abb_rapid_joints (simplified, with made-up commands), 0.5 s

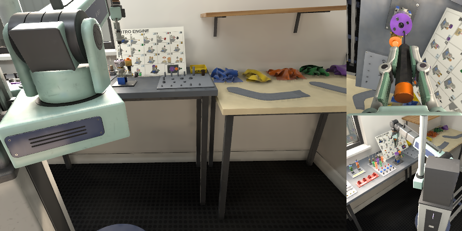R joints -65 107 78 78 0 -107 71, 302 532 1088, 0 0 -100, 12 99 0, 17. Torso joints 642. Base. Camera 68 -543 1161, 39 81 -44, 89 -45 -5
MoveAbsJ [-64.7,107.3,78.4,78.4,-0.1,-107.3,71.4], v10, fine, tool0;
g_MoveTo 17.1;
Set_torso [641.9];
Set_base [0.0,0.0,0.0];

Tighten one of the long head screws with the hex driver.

MoveAbsJ [-64.6,107.3,78.2,78.2,0.0,-107.2,-9.3], v10, fine, tool0;
g_MoveTo 0.0;
